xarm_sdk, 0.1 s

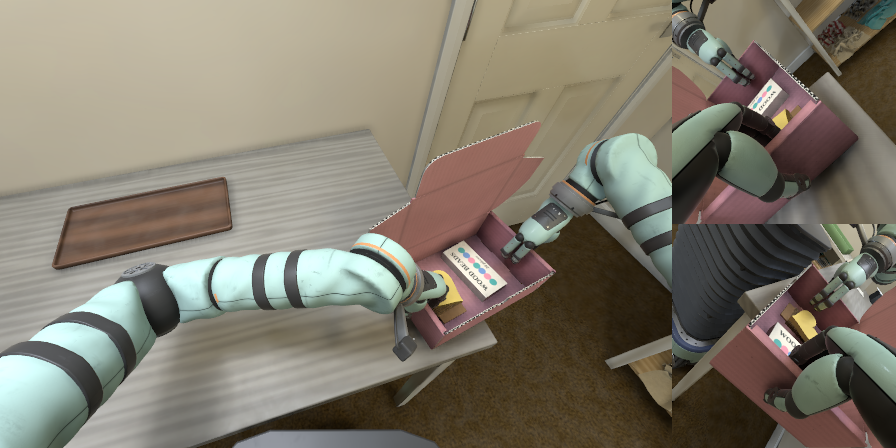R 460 -338 844, 0 0 -100, -43 90 0, 5, tips 12 31 104, 17 48 105, 3 49 104. L 360 -137 843, 0 1 -100, -45 89 0, 25, tips 13 -21 105, 18 -58 105, 4 -58 105. Base. Head 0 43. Camera 157 -2 1332, 61 0 -79, 0 -100 0
right.set_servo_cartesian([459.8, -337.6, 843.6, 179.9, 0.1, -154.6])
right.set_gripper_position(50)
right.move_thumb(12.4, 30.7, 103.8)
right.move_index(17.4, 47.6, 104.9)
right.move_middle(3.1, 48.6, 104.4)
left.set_servo_cartesian([360.2, -137.3, 842.8, 179.7, 0.2, -153.3])
left.set_gripper_position(261)
left.move_thumb(12.7, -20.6, 104.6)
left.move_index(17.9, -57.6, 105.2)
left.move_middle(3.8, -58.3, 105.2)
base.move(0.0, 0.0, 0.0)
head.move(-0.1, 43.1)

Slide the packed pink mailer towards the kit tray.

right.set_servo_cartesian([459.8, -337.7, 843.5, 179.9, 0.1, -154.6])
right.set_gripper_position(5)
right.move_thumb(13.9, 45.0, 98.0)
right.move_index(16.9, 38.0, 101.0)
right.move_middle(3.5, 45.3, 103.3)
left.set_servo_cartesian([360.3, -138.2, 841.6, 180.1, 0.0, -153.8])
left.set_gripper_position(125)
left.move_thumb(12.7, -26.6, 104.6)
left.move_index(17.9, -51.9, 105.2)
left.move_middle(3.8, -48.3, 105.2)
base.move(0.1, 0.1, 0.0)
